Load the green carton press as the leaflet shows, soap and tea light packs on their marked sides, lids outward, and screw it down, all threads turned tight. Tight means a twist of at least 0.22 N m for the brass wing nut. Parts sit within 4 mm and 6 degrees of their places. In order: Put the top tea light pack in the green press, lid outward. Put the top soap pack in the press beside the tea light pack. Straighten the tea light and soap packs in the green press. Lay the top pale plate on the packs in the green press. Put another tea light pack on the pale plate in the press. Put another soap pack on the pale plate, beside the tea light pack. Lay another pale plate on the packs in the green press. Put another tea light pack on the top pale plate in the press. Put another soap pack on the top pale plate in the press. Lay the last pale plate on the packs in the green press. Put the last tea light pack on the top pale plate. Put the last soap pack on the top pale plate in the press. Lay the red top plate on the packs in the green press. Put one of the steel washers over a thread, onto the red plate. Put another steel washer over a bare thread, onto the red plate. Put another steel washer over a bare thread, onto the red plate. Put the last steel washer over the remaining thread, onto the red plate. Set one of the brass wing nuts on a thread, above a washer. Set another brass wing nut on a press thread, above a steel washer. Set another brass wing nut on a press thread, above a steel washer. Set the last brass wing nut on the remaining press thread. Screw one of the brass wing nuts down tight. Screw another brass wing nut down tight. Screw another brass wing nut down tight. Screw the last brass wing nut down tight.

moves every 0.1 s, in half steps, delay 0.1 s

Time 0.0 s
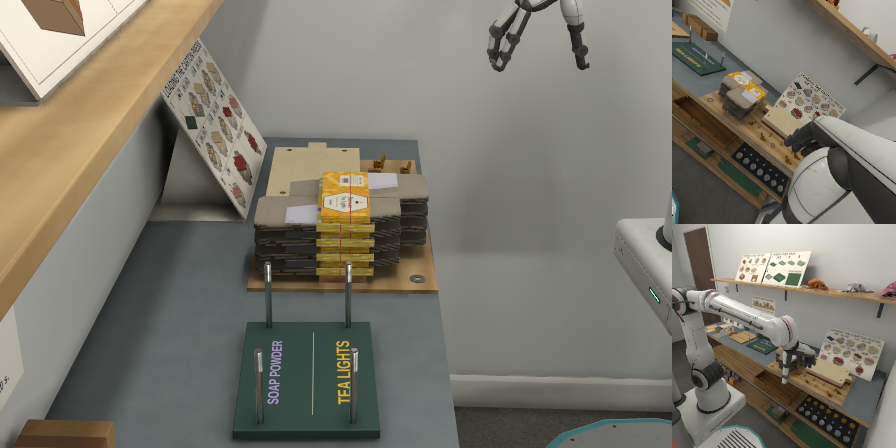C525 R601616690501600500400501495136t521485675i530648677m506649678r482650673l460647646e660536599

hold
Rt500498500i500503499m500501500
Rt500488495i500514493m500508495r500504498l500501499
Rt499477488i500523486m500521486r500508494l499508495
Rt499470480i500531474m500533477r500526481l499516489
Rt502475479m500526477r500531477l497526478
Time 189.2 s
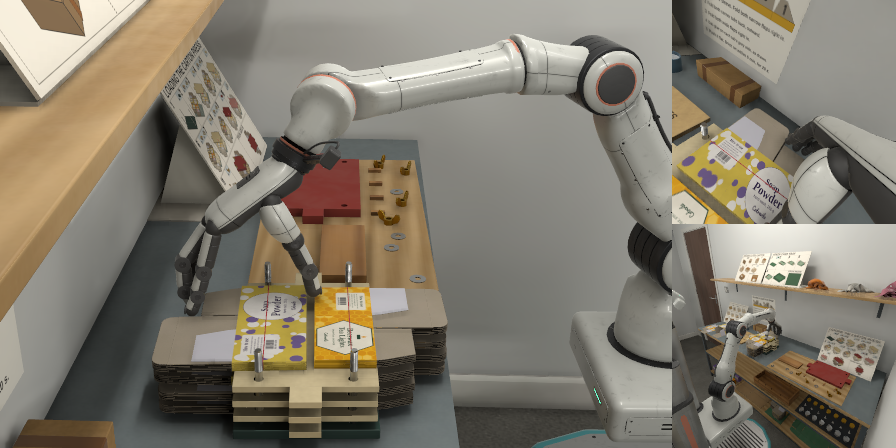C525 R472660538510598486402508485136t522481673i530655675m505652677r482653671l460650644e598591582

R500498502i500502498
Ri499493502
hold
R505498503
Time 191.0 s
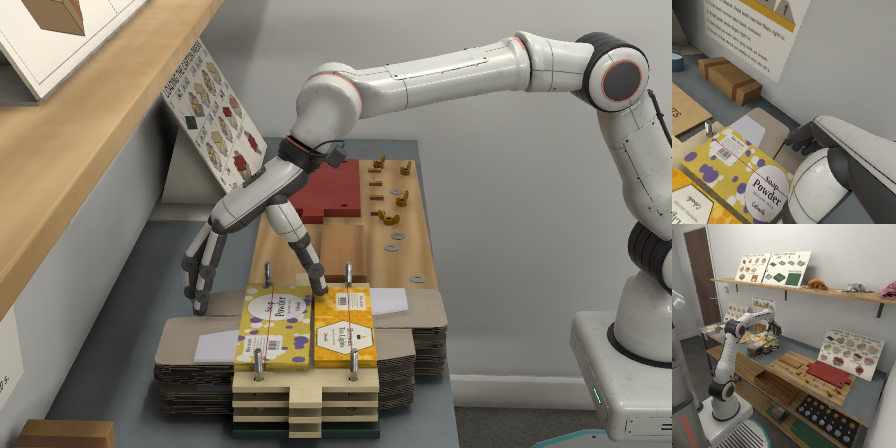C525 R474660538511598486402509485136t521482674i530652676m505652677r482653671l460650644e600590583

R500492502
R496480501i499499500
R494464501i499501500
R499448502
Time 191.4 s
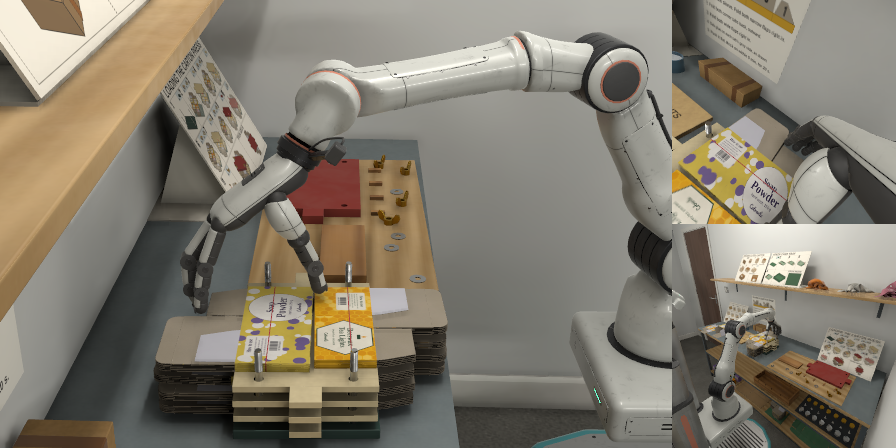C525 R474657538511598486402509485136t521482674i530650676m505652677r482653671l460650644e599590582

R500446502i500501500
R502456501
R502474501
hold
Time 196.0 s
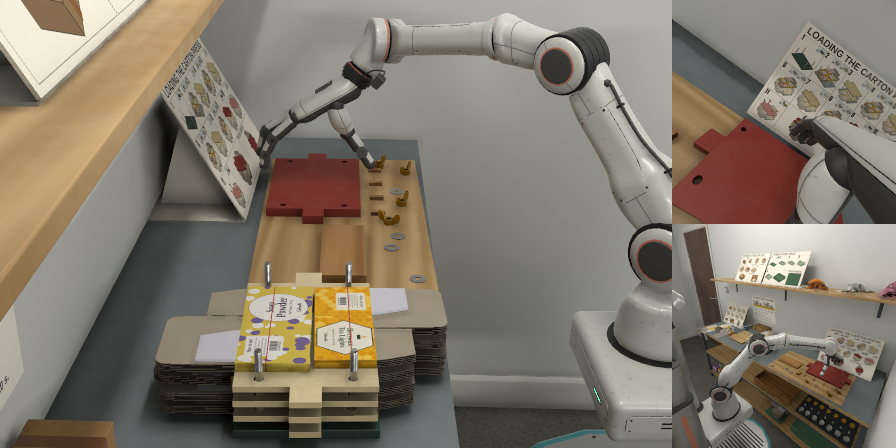C525 R492674694501600495400501501136t521458660i530674659m505674661r482675655l459670627e601599632

R501496498
hold
hold
R500514502
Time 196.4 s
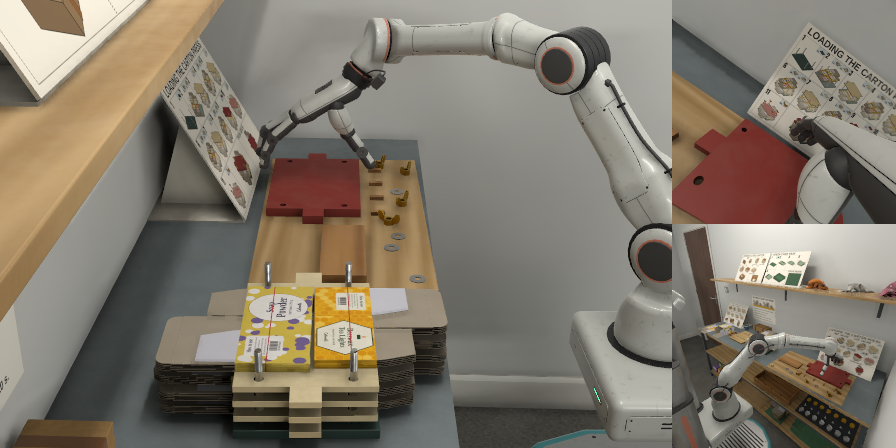C525 R492673694501600496400501501136t521458660i530674659m505674661r482675655l459670627e601599631

R499530504500502502500
R499538504
R500534500
R500528500
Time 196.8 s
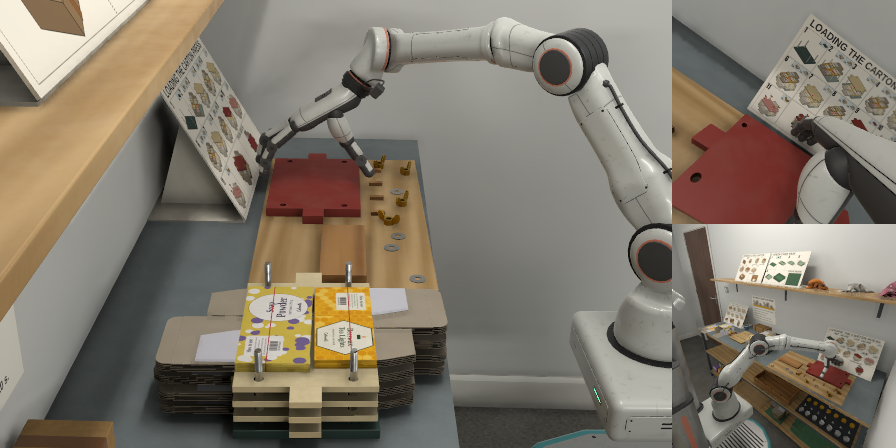C525 R492679695500600496400501502136t521458660i530674659m505674661r482675655l459670627e600600632

R500520500
R501512498
R503502497
hold
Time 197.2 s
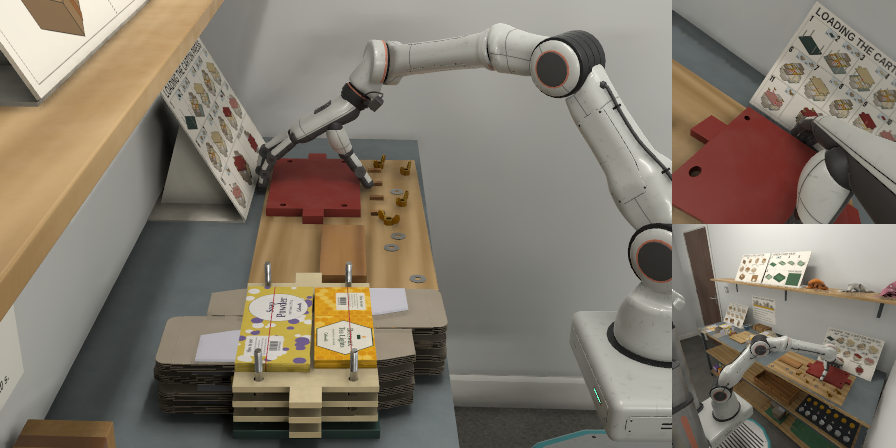C525 R492685695501600495400501502136t521458660i530674659m505674661r482675655l459670627e599600633

hold
Rt500504502i500496503m500497503r500498502l501497503
Rt500510505i500491507m500491507r500492507l501492507
Rt500513507i500487510m500487510r500488510l501489510
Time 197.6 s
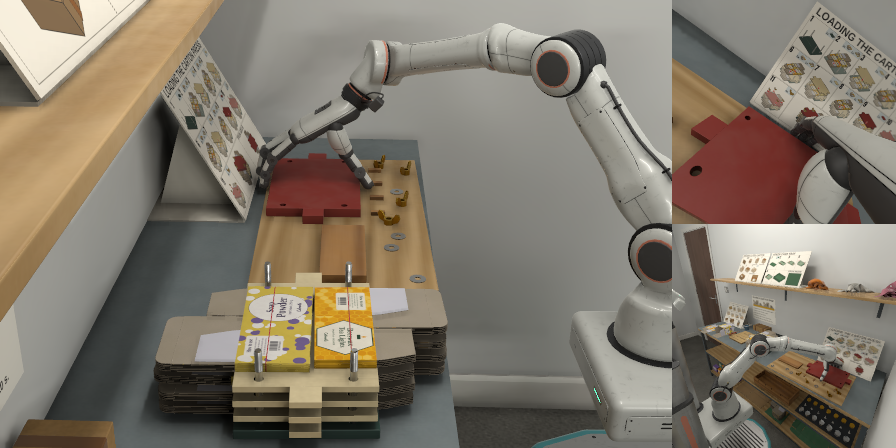C525 R492685695500600496400500502136t521460661i530671661m505672662r482673656l459669629e599600633

Rt500504504i500491507m500487509r500488509l500490509
Rt500500501i500498500m500499498r500499500l500497503
Rt500511505i500495500m500499497r501497501
Rt501522509i500491501m500498497
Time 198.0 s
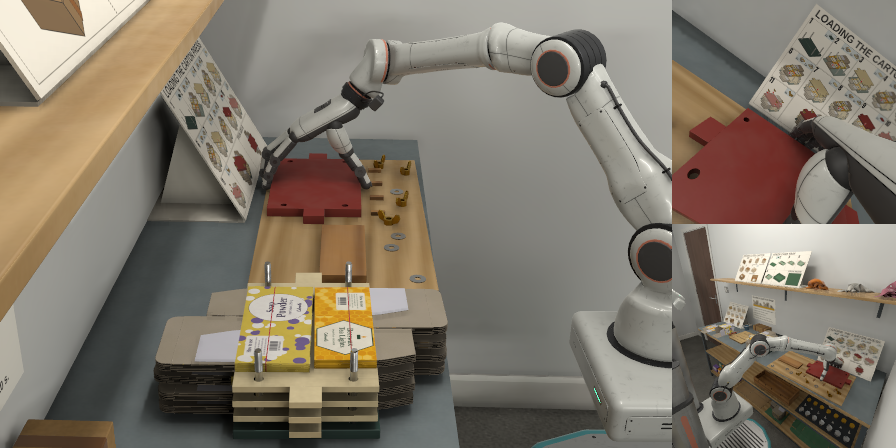C525 R492684695500600496400500502136t521463664i530667665m505667666r482666662l460659638e599600633

Rt500523509i500488504m500494501r500497501
Rt500524509i499483508m500488505r500495502l500499500
Rt500526508l500497502
Rr500496501
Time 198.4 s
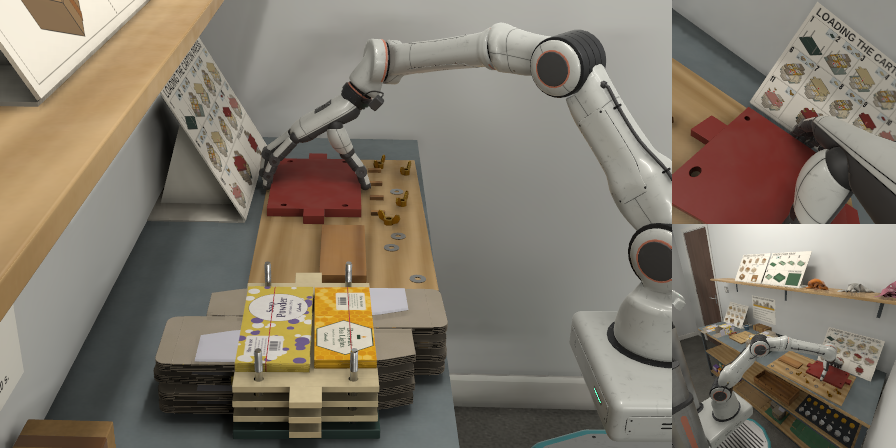C525 R492684695501600496400501501136t522465665i530666665m505666667r482667662l460657639e599600633

Rt499526509r500496501
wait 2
Rt498521508i500483507m501489503r500496501
Rt498519507i500485506m501490503
Rt497518506r501497501
R500500498t497516506i500486506m501491503
hold
R500498498t497515505r500497501
Rt497514505i500487505m500491502
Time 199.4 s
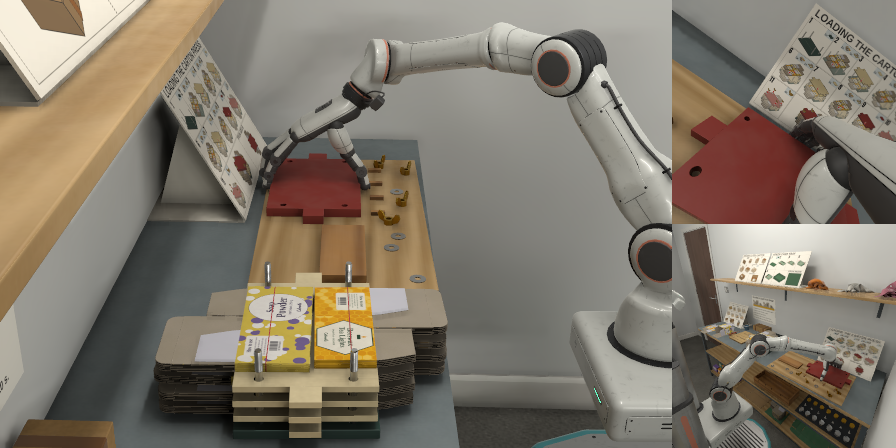C525 R492684695500600495400500502136t522466665i530668665m506668667r483668661l461653642e600600633

R500496498
R500494498
R501492498
R502490500t498513504
R502488500
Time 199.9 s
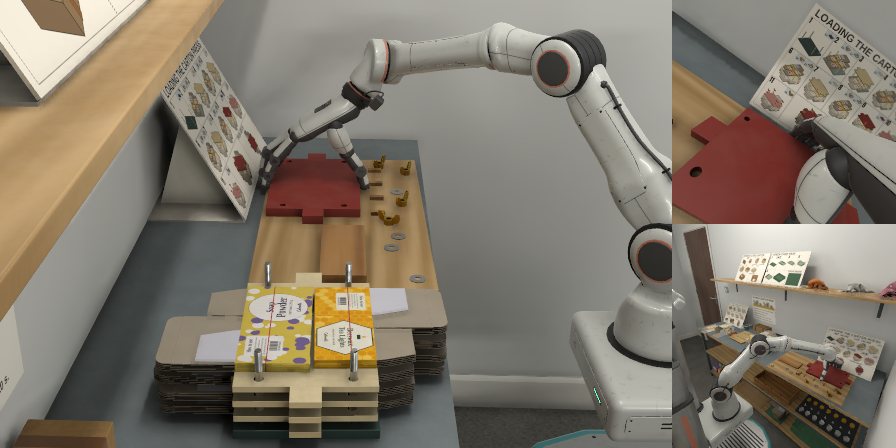C525 R492684695500600495400500502136t521467665i530668665m506668667r482668661l461653642e599600633

R502486500t498512504
R501486498
R501486498
R501488498
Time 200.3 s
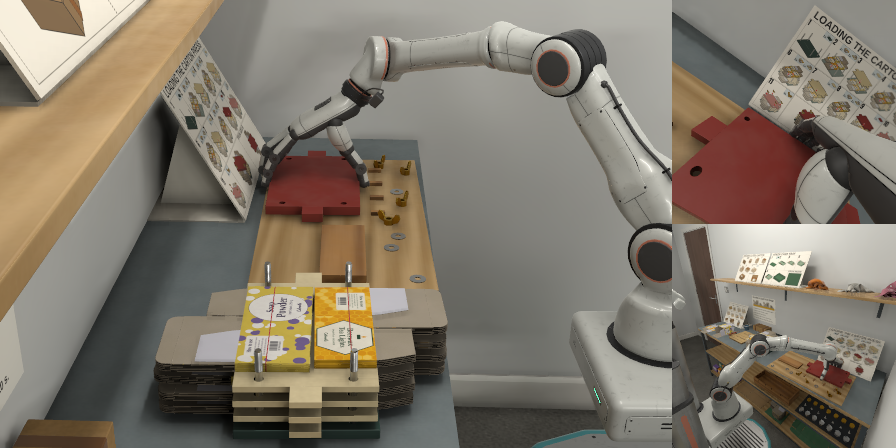C525 R492682695500600496400500502136t522467665i530668665m506668667r482668661l461653642e600600633

R502486500
hold
hold
R501496498
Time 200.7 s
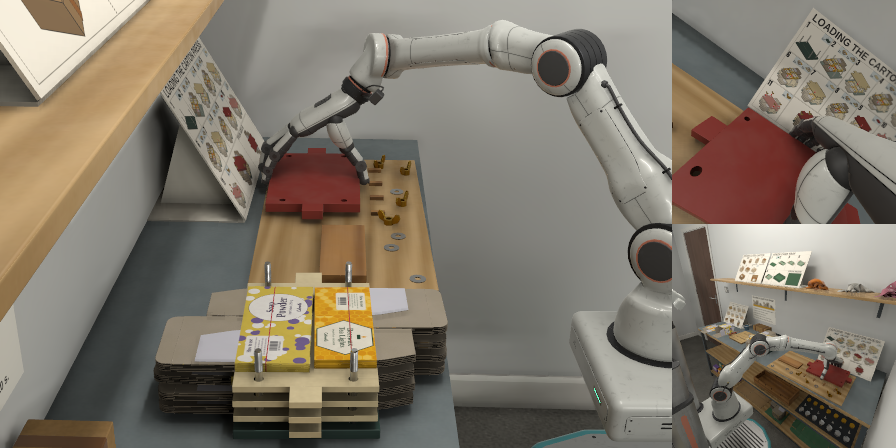C525 R492681695500600496400500502136t522467665i530668665m506668667r482668661l461653642e600600633

R501492498
R501472498
R501448498t497511504i500486506r500495502
R501430498
R504426499
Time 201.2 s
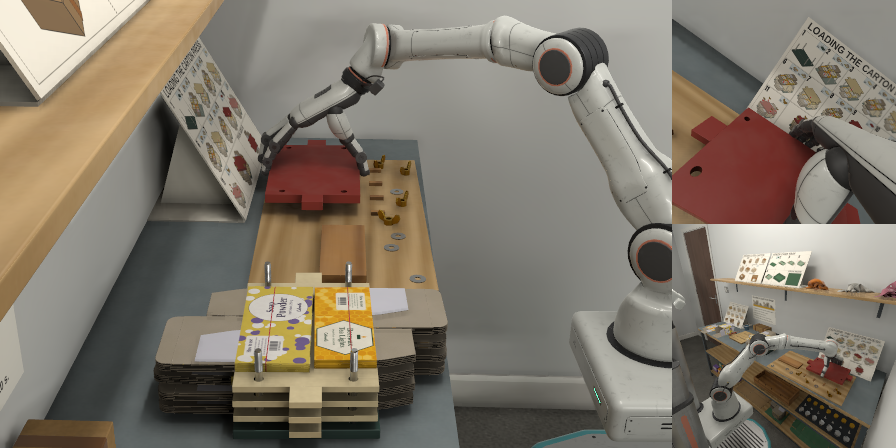C525 R492673695500600496400500502136t521467665i530668665m506668667r482668661l461653642e601599632

R504424499
R501424498
R500422492
R502422483
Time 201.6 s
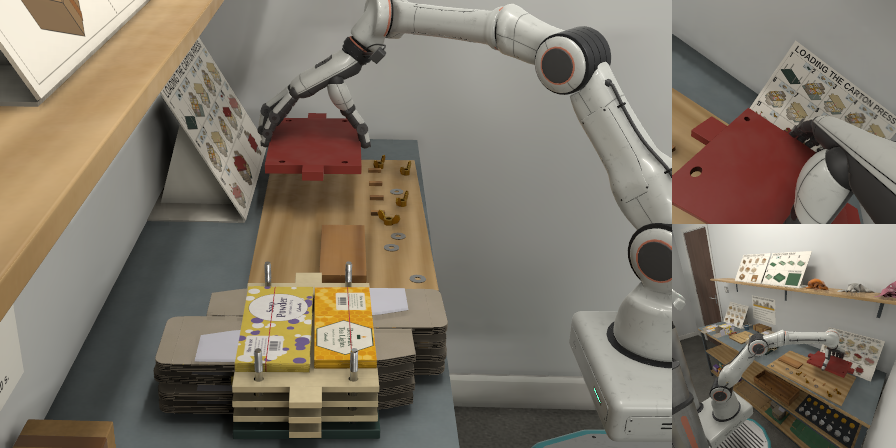C525 R492659695500600496400500502136t521467665i530668665m506668667r482668661l461653642e601598631

R502438452
R503458421
R501478399500498500500
R502490392t497510504m501491503
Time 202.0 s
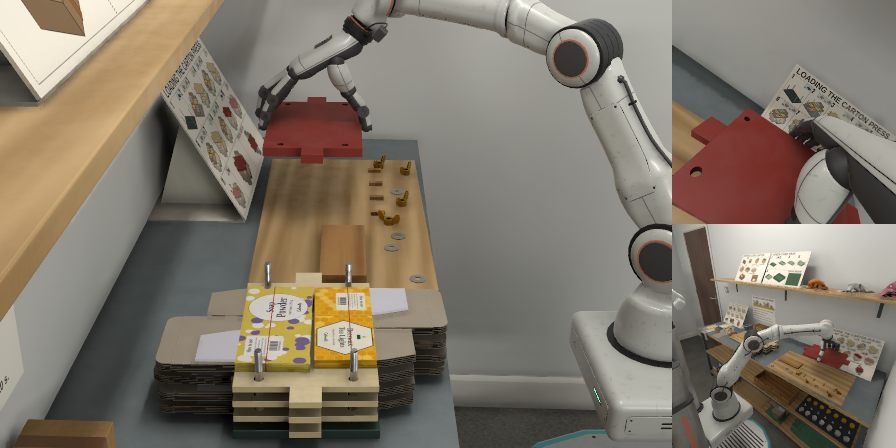C525 R492648680500600496400500502136t521467665i530668665m506668667r482668661l461653642e606592622

R502496388
R503494390
R501494390
R502494392
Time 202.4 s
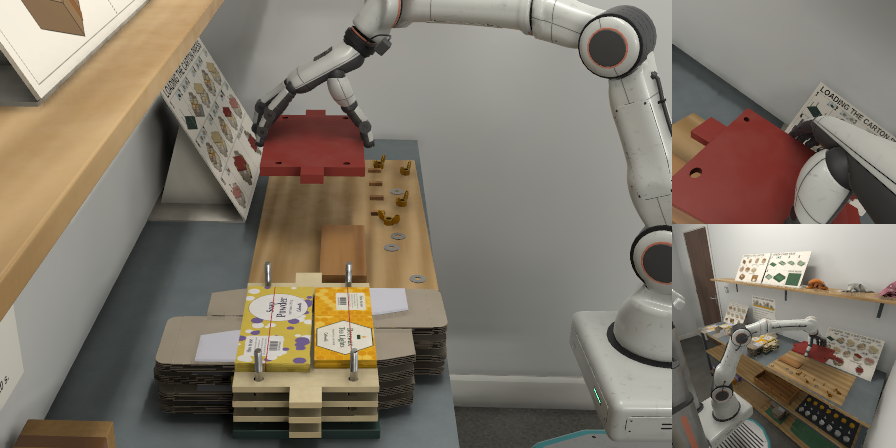C525 R492648658500600496400500501136t520467665i530668665m506668667r483668661l461653642e612586612

R503494392
R503494390498498500500t499510503i499486505r499494502
R502494388
R501494390
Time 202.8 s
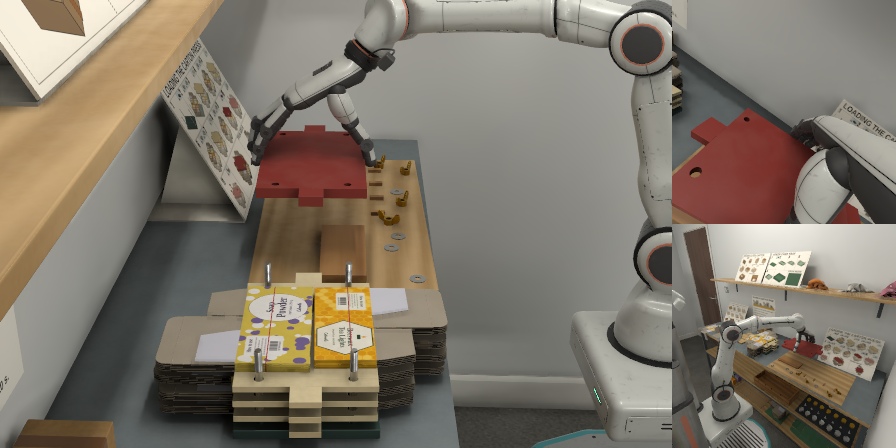C525 R492648631500600496400500501136t523467665i530668665m506668667r482668661l461653642e622581601

R501494390
R503496390498498500500
R504494394t495509503i500486506m501491502r500495502
R503494392
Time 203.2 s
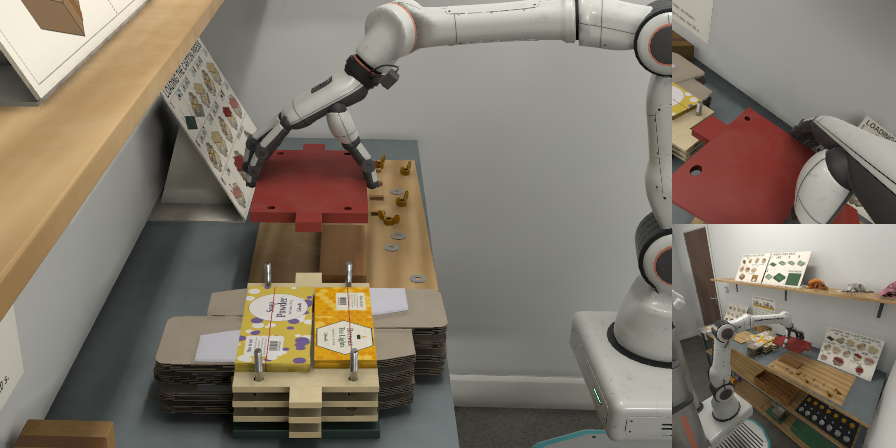C525 R492648606500600496400500500136t523467665i530668665m506668667r482668661l461653642e627580596

R501494390498498500500
R501494390
R502494392
R503494392498498500500
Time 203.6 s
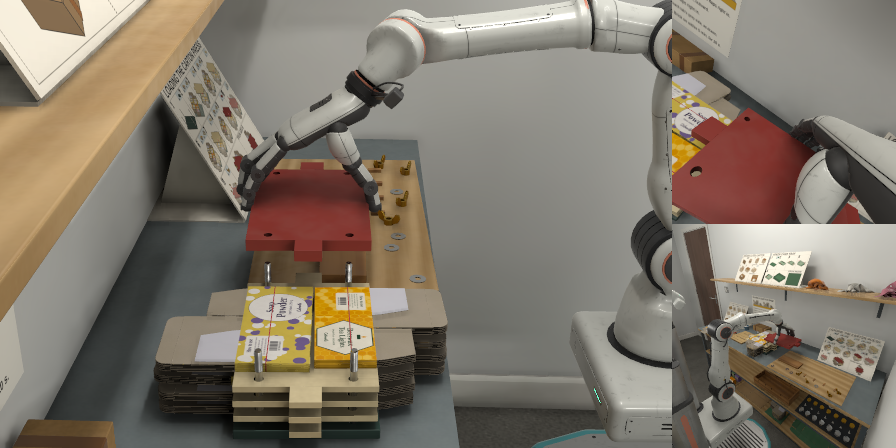C525 R492648581500600496400500500136t522467665i530668665m506668667r482668661l461653642e629580593

R502496394
R502494392
R503494390
R503496396498498500500
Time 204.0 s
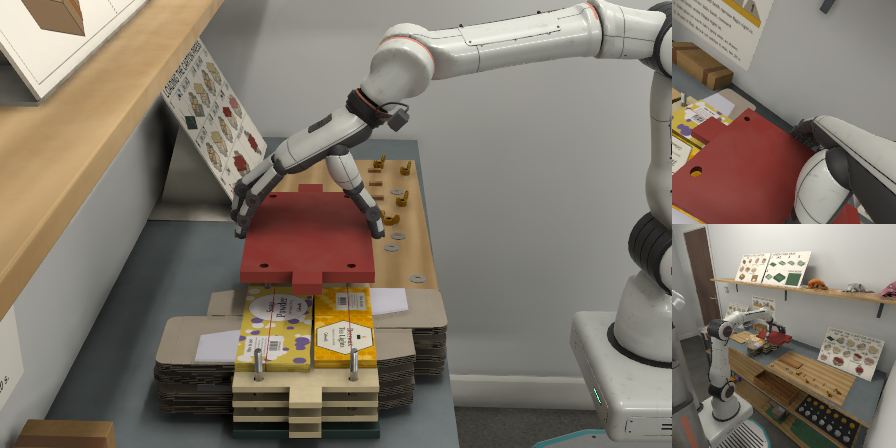C525 R491648560500600496400500500136t521467665i530668665m506668667r482668661l461653642e627580590

R503498400
R503498415
R502498435t496508503r501494503
R503498456
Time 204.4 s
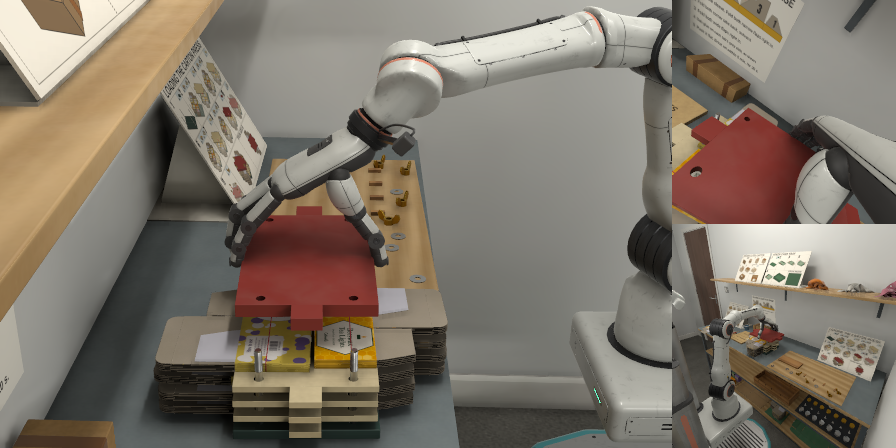C525 R492649538500600496400500499136t521467665i530668665m506668667r482668661l461653642e622581585

R503496479
Rr500492503
hold
hold
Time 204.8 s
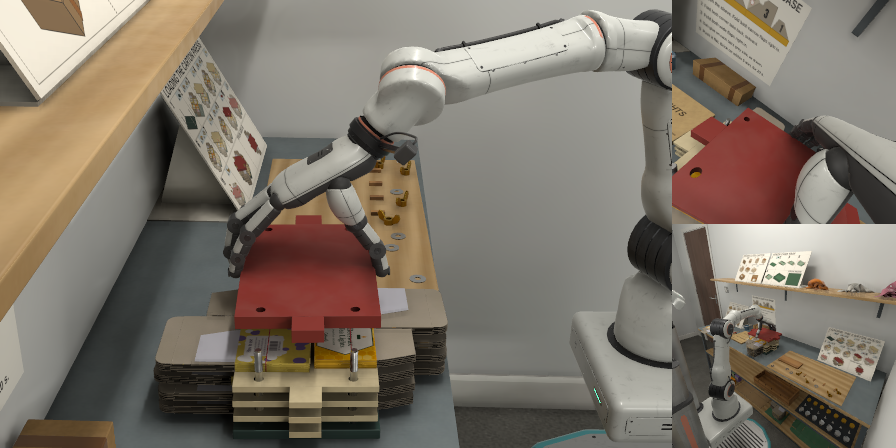C525 R492649535499600496400499499136t521467665i530668665m506668667r483668661l461653642e621581584

hold
hold
R503494505
hold
R501494506
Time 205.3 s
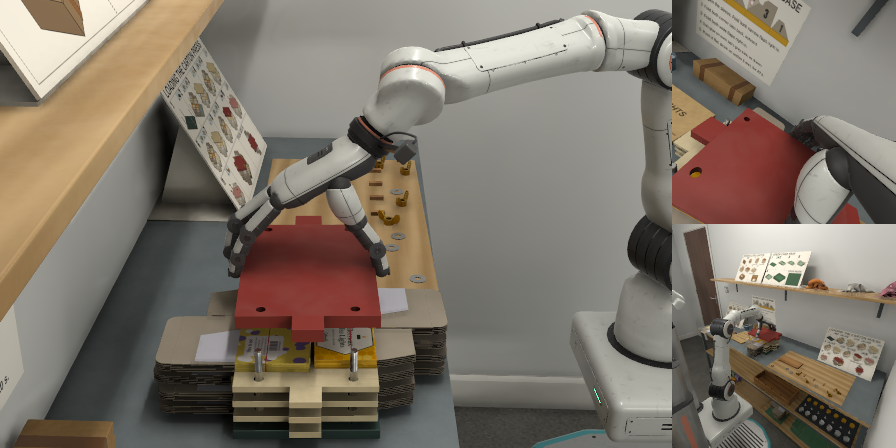C525 R492649535500600495400499499136t521467665i530668665m506668667r482668661l461653642e621581585

Rt498508503
hold
R504494499
R502496483
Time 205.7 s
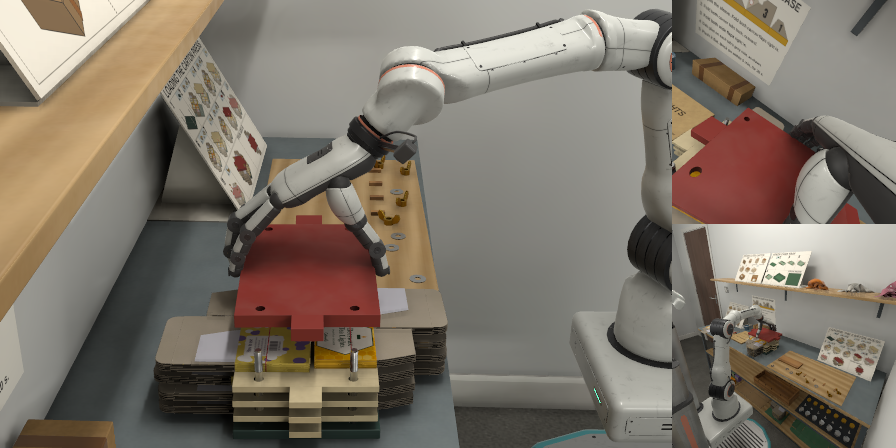C525 R492649536500600495400499499136t522466665i530667665m506667667r482667662l461653642e621581585

R501502465
R501506456
R502506460
R502508475
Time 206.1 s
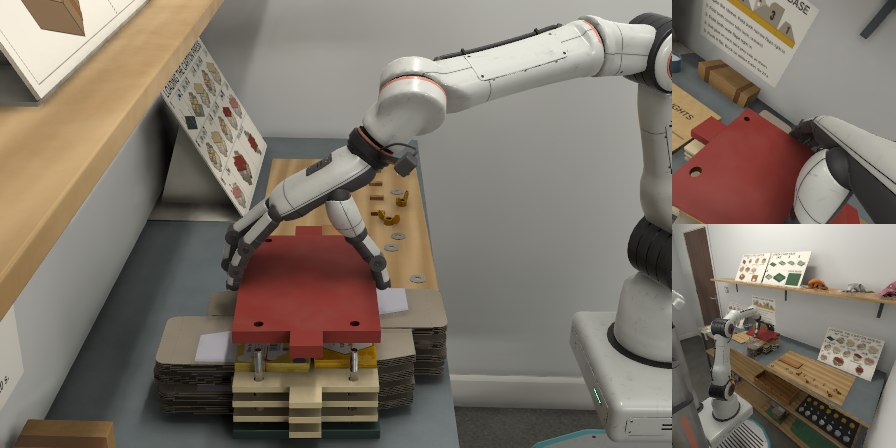C525 R492651527500600496400500499136t522466665i530667665m506667667r482667662l461653642e618583581

R502510493
R502510501
R502508501498502500500
R502514501
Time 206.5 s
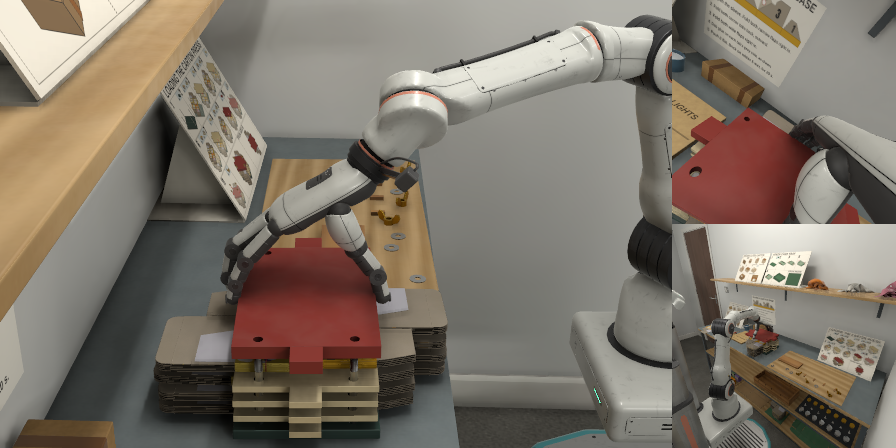C525 R492655525500600495400499499136t522466665i530667665m506667667r482667662l461653642e618583581

R502522501
R502524501
R502516501
R503508503
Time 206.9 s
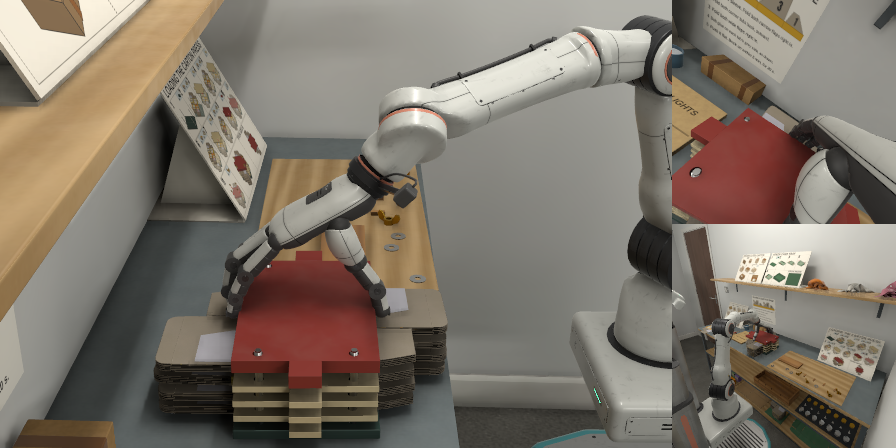C525 R492660525500600495400500499136t522466665i530667665m506667667r482667662l461653642e617583581

hold
hold
R502496501t497506503i500489505m500494502r500494503l499503498
Rt499502501i500496502m500498501r500498501l500501499
Rt500500499i500501500m500501500r500501500
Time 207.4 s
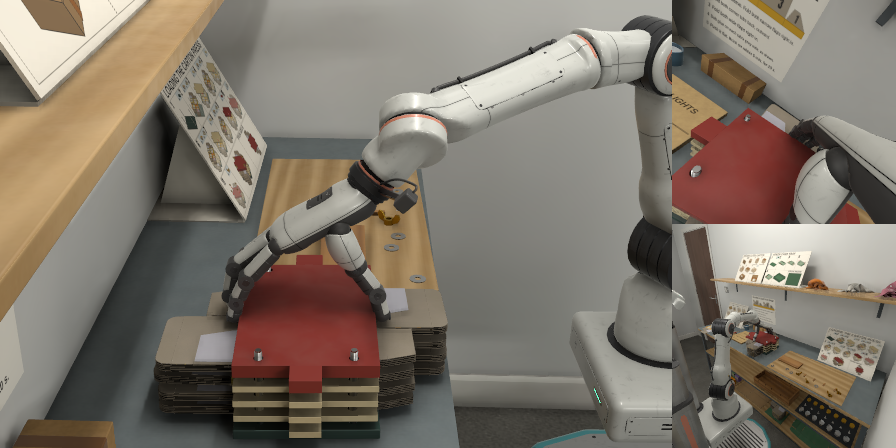C525 R492661525499600495400499499136t521466665i530667666m506667667r482667662l461653642e617583581

Rt499499499i500501499m500501499r500501499
Rt496498499i500501498m500502498r500502498l499505497
Rt500497498i500502497m500502497r500502497l500505497
Rt500496497i500505495m500505495r500505495l500506496
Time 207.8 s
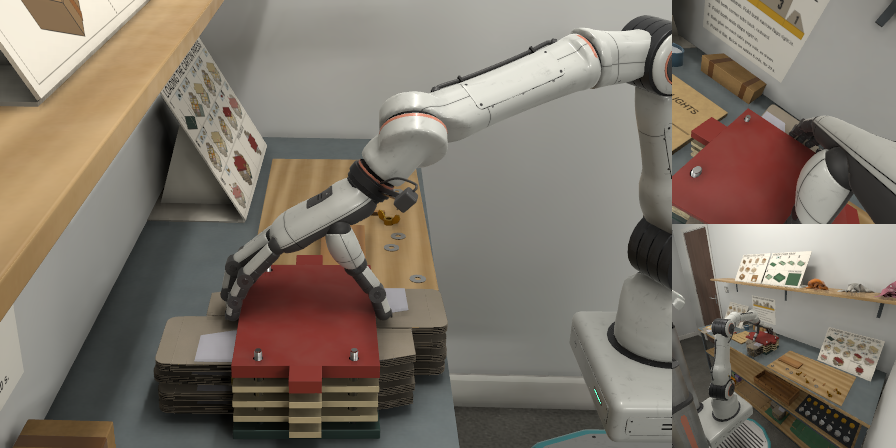C525 R492661525499600495400499499136t520464664i530669664m506670666r482670660l461652643e617583581

Rt502494496m500504495l500507494
Rt500496498i500502498m500502497l500508493
Rl498512489
R502496501t500501500
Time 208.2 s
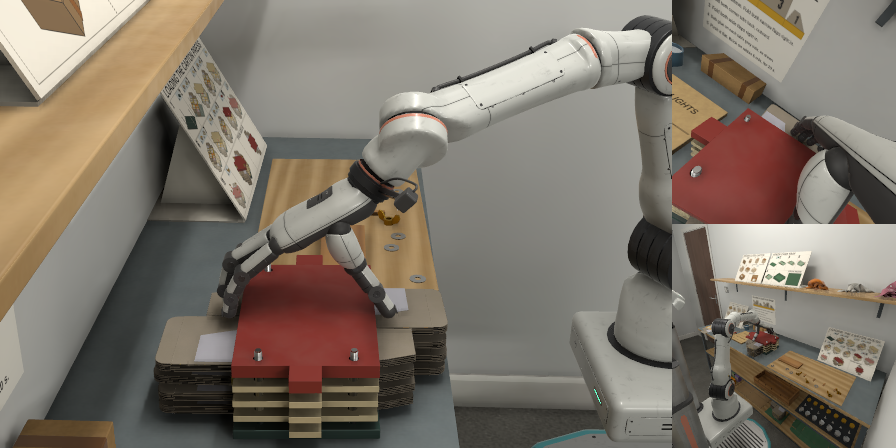C525 R492661525499600495400499499136t521458660i530674659m506674661r482674656l462658638e617583581

R502476501t500501500i500499500l498509492
R500450502l499505496
R501440504l499505495
R503448503l499503497
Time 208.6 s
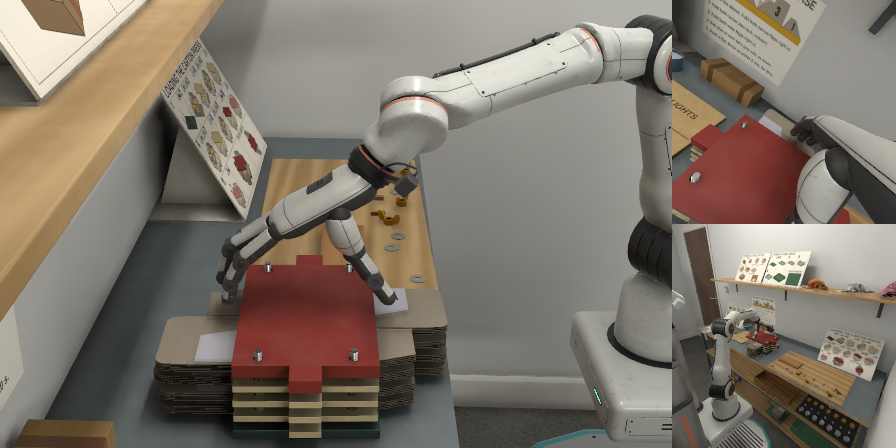C525 R492653525499600495400499500136t521459660i530673660m506674661r482674656l460668629e618583581

R502468501
R502486501
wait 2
Rt500500501i499499501m500499500
Rt500505504i497495506m499479506r500490504l500498502
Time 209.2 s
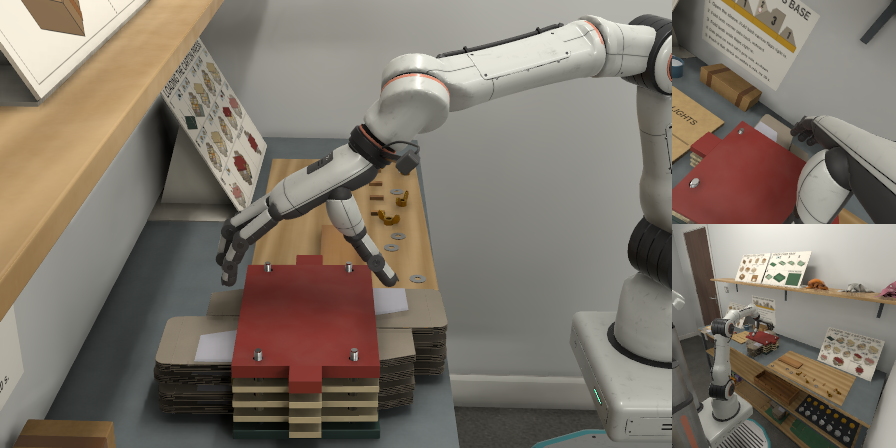C525 R492649525499600495400499499136t521459661i530672660m506673661r482674656l459670627e618583581

Rt503512508i494482513m500428496r499451508l502474518
Rt501519512i493482513m502406469r501398478l507422519
Rt501519510i495487508m504421442r503403448l510395481
Rt502513506i497490504r505445440l508421440
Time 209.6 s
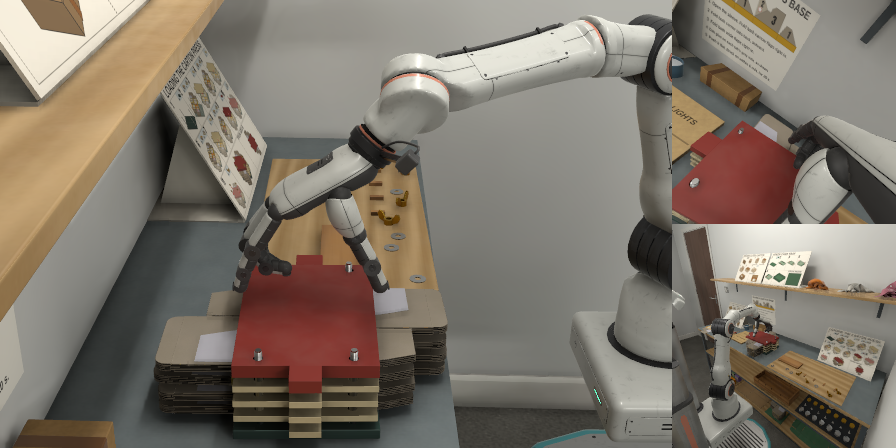C525 R492649525500600495400500500116t522478673i522655674m507574630r483572635l464587644e618583581

Rt499507502m502489477r503485465
Rm499498493r501497487l501496473
Ri500499501l501500492
Rr500500497l501501496
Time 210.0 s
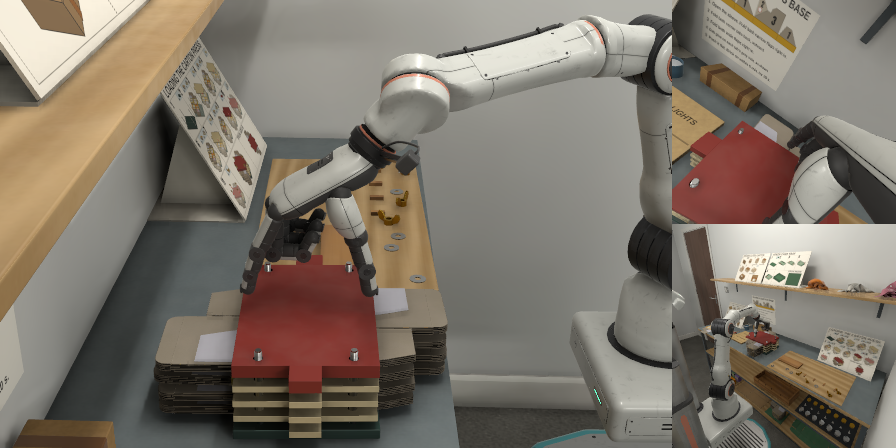C525 R492649525499600495400499500100t522485675i521649676m509562606r486557599l469554587e618583581

Rr500500497l501501498
Rr500500497
R506498507500498500500t500510502i500496501r500500496
R517498527500490502500t500516502i500491502r500500497
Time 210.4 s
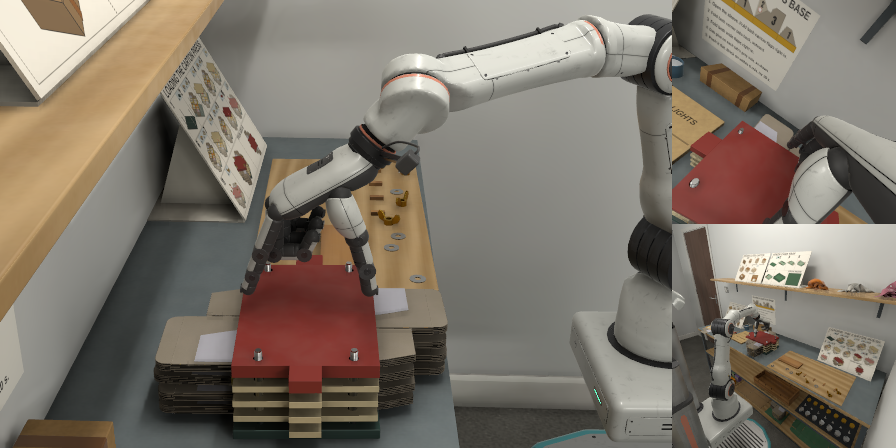C525 R492649526500600495400499499097t521487675i521647677m508562606r486557595l470555585e619582581

R531498550500482502500t500517501i500488501
R545498571500476502500t500512500i500486500
R552498582500472502500t500511500i500488500
R555498585500470502500t500513500i500488500
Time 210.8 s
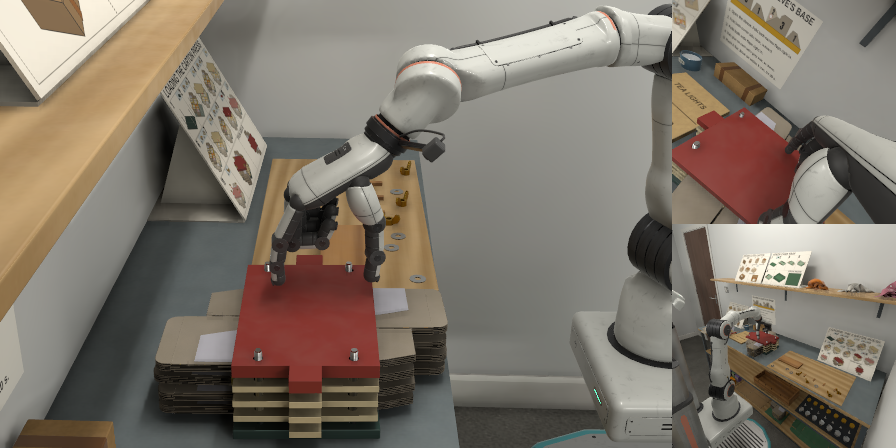C525 R499649537498600496401498484071t522505677i521631678m508562606r486557594l470555585e627580587

R556498589500470502500t500514499i500487500
R555498587500470500500t500511496i500488500
R555500587502470500500t500508493i500488492
R553500586502470500500t500508486i500488485
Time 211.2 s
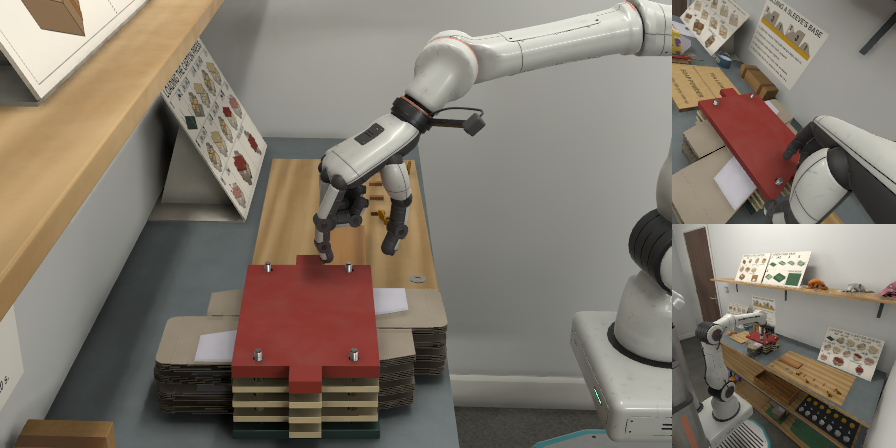C525 R513649559497600496409495459044t522523673i521612676m508562606r486557594l470555585e645579594

R555502587502470500500t501507486i502488480
R552508584502470500500t500503492i502490487
R552520584503472497500t501506492i501497494
R546538577503478497500t501506495i500497499
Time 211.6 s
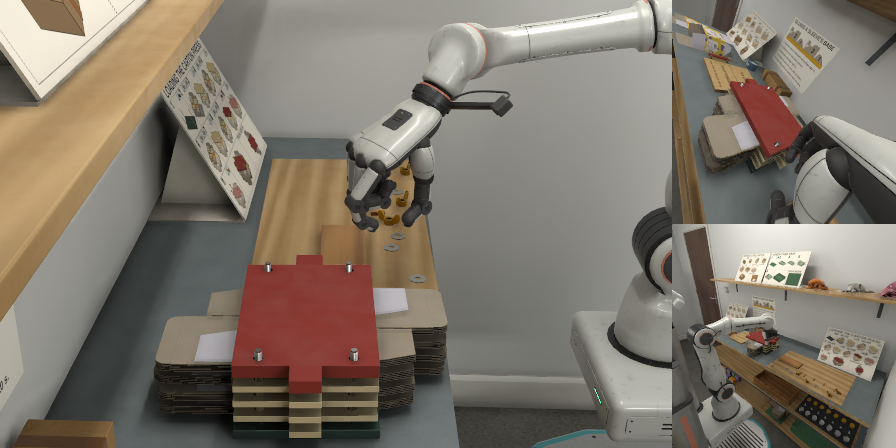C525 R524651577496600496420494440029t523530659i524599657m508562606r486557594l470555585e653579592

R542556570501482498500t501504496
R539570562501486496500
R535578555503490495500t500501500
R532582552503492497500t500502500i500499500
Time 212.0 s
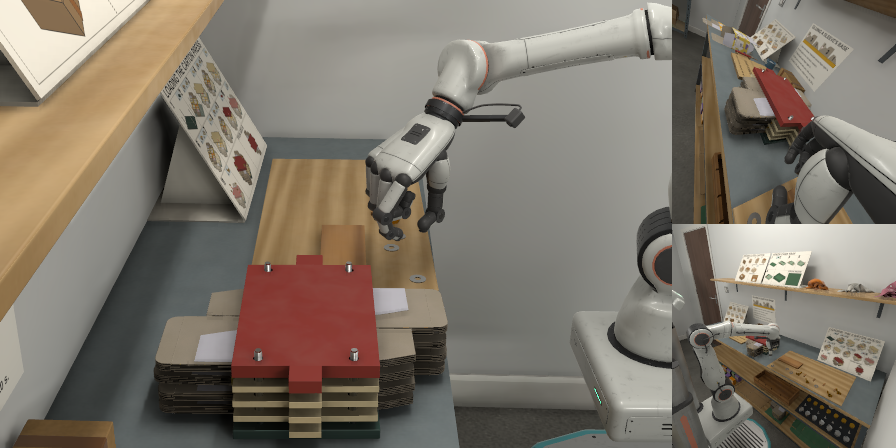C525 R533665591496600496428495431024t523534655i524597656m508562606r486557594l470555585e652579590

R528576546501494498500m500500499l500500499
R521558534501494498500
R514538523
R507518513m500500501
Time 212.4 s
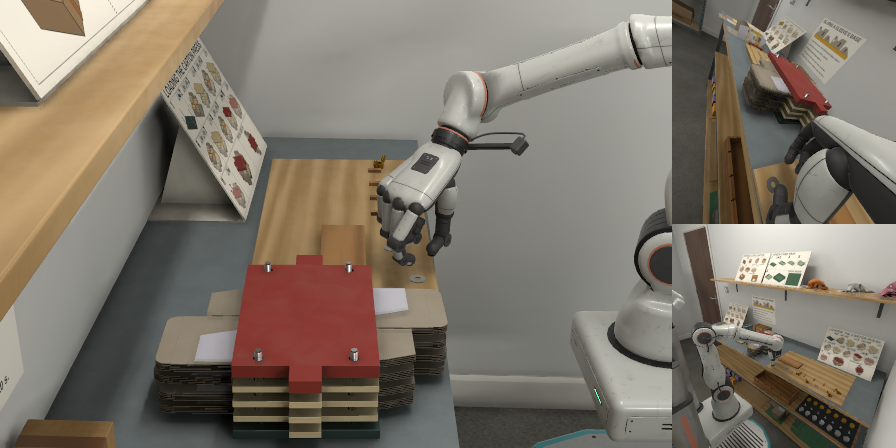C525 R538679599497600496431495428022t523536655i524597656m508562605r486557594l470555584e648579590

R503504503
hold
hold
hold
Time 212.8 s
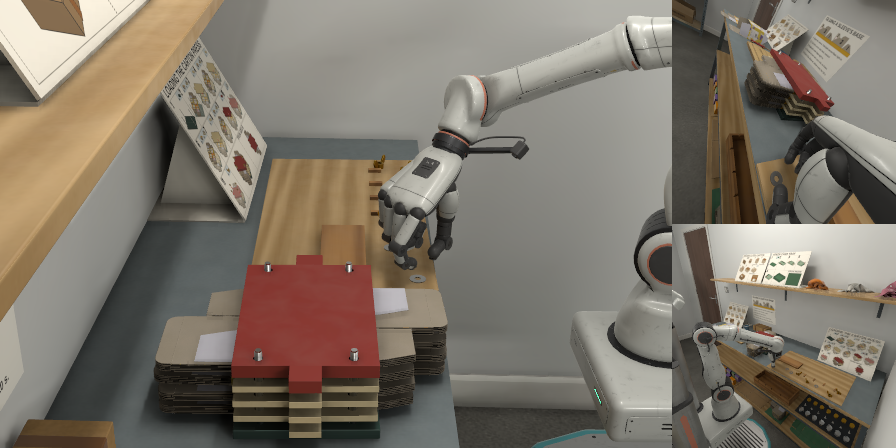C525 R538679599497600497431496428022t523536655i524597656m509562606r486557594l470555584e648579590

hold
R500500498
hold
R500500500
hold
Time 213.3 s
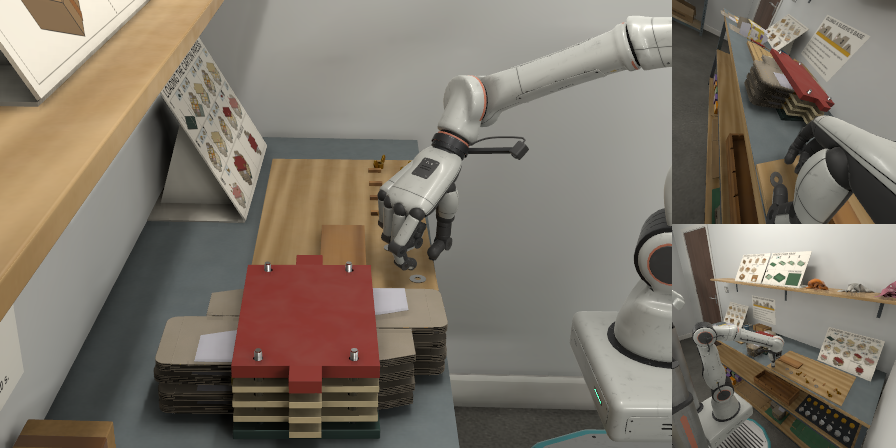C525 R538679599497600497431496428022t523536655i524597656m509562606r486557594l470555584e648579590

hold
R494520500
R489538497
R491538498
R496526499
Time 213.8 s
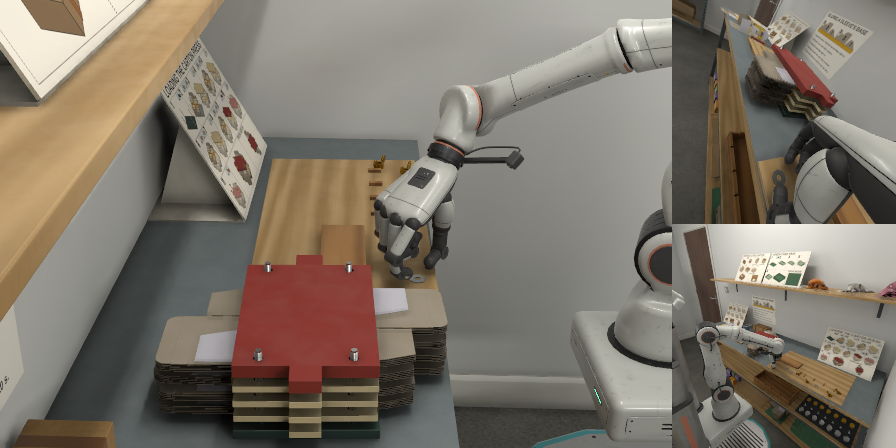C525 R536685599498600497431496428022t523536655i524597656m509562606r486557594l470555584e645579592

R500514500
hold
R502504500
Rt501501501
Rt501502501i500497500
Rt501504501i501495500
